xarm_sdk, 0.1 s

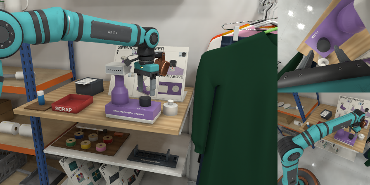R 814 -67 124, 0 0 -100, 19 98 0, 68. Camera 30 -729 443, 71 64 -30, 67 -74 -1
arm.set_servo_cartesian([813.6, -67.2, 123.6, -180.0, 0.3, 169.1])
arm.set_gripper_position(525)

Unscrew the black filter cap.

arm.set_servo_cartesian([806.7, -65.9, 123.1, -180.0, 0.2, 168.0])
